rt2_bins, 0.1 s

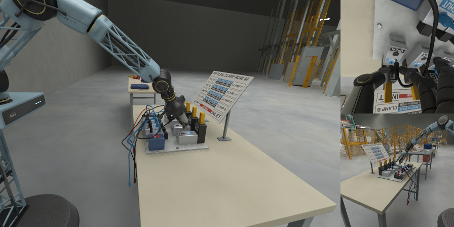R 948 -97 988, 50 25 -83, -30 95 11, 6, tips 0 -16 175, 30 96 176, 0 13 178, -30 95 176. Base. Camera 681 -839 1309, 24 92 -32, 97 -23 5

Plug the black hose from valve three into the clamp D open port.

0 128 128 128 128 128 128 255 128 128 128 128 128 128 128 128 128 128 128 128 128 128 128
